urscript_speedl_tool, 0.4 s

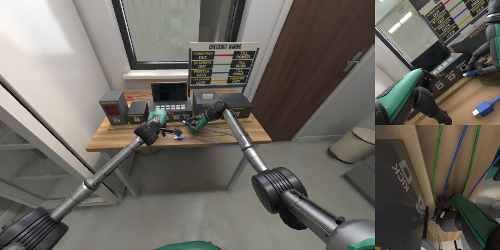R 12 448 534, -80 21 57, -1 94 -35, 0, tips 9 49 121, 20 43 122, 6 44 68, -10 41 61, -22 40 55. L -107 419 473, 3 87 50, -4 50 -87, 72, tips 15 12 123, 15 -106 124, 6 -44 75, -10 -40 67, -22 -39 60. Base. Head -6 34. Camera 1293, 1 67 74, 100 -1 0

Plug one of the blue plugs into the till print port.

speedl(in_tool([-0.021, -0.025, -0.029, -0.01, 0.00, -0.06]), a=5) # right
rq_move(220) # right
set_thumb([-0.002, -0.047, 0.005]) # right
set_index([0.000, 0.050, 0.007]) # right
set_middle([0.000, 0.000, 0.016]) # right
set_ring([0.000, -0.005, 0.011]) # right
set_little([-0.001, -0.003, 0.009]) # right
speedl(in_tool([0.000, 0.000, 0.000, 0.00, 0.00, 0.00]), a=5) # left
rq_move(65) # left
set_thumb([0.000, 0.000, 0.000]) # left
set_index([0.000, 0.000, 0.000]) # left
set_middle([0.000, 0.000, 0.000]) # left
set_ring([0.000, 0.000, 0.000]) # left
set_little([0.000, 0.000, 0.000]) # left
set_base([0.000, 0.000, 0.000])
set_head([0.00, 0.00])
